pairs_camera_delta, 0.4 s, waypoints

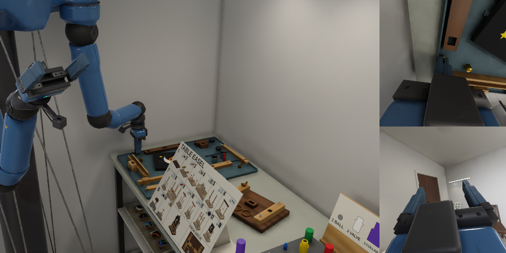R -258 -123 800, 64 -32 -70, -64 29 -72, 94. L -262 120 2005, -4 92 39, 45 37 -81, 3. Base. Camera 943, 3 -92 -40

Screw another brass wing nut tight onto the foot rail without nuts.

L: position x=+7 y=-17 z=-10 rotation rx=+0.0 ry=+0.9 rz=+0.4 grip=-2 | base forward=+0 left=+0 turn_left=+0.0
